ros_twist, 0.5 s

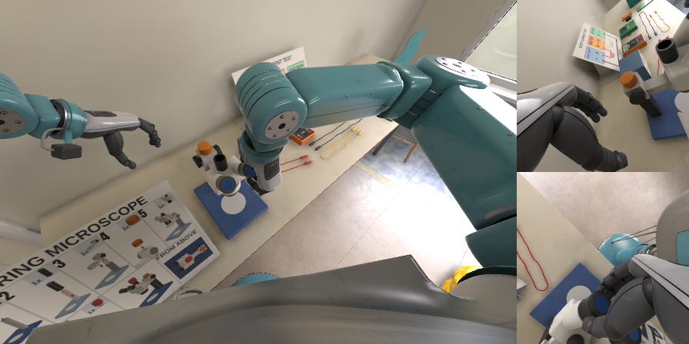R 372 -31 276, 60 37 -70, -61 -36 -71, 36, tips 16 19 124, 21 71 126, 4 70 126. L 460 222 285, 0 1 -100, -83 55 0, 62, tips 16 -9 125, 21 -86 126, 4 -86 125. Base. Camera 133 -12 610, 56 -9 -82, -16 -99 0

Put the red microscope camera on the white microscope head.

right_twist: {linear: {x: -0.078, y: -0.053, z: 0.114}, angular: {x: 0.00, y: 0.00, z: 0.00}}
right_gripper: {position: 0.059}
right_thumb: {thumb_x: -0.002, thumb_y: -0.018, thumb_z: 0.000}
right_index: {index_x: 0.000, index_y: 0.024, index_z: 0.000}
right_middle: {middle_x: 0.000, middle_y: 0.025, middle_z: 0.001}
left_twist: {linear: {x: -0.007, y: 0.027, z: -0.056}, angular: {x: 0.00, y: 0.00, z: -0.66}}
left_gripper: {position: 0.066}
left_thumb: {thumb_x: -0.001, thumb_y: -0.001, thumb_z: -0.002}
left_index: {index_x: 0.000, index_y: 0.001, index_z: -0.002}
left_middle: {middle_x: 0.002, middle_y: 0.001, middle_z: -0.001}
cmd_vel: {linear: {x: 0.000, y: 0.000}, angular: {z: 0.000}}
